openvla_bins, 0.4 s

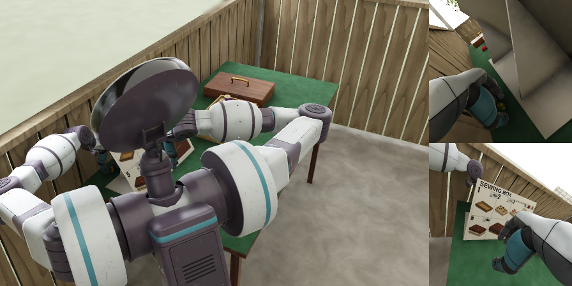R -169 63 1523, 1 82 58, -47 -51 72, 48, tips 21 24 153, 30 92 154, 6 92 154. L -459 108 1797, 0 81 58, -61 46 -65, 37, tips 21 -29 153, 30 -85 155, 5 -87 154. Base. Camera 1158, 1 -81 -58

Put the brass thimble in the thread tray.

128 128 128 128 128 128 103 128 128 128 128 128 128 128 128 128 128 129 129 128 127 129 73 128 128 128 128 126 128 128 129 128 128 128 128
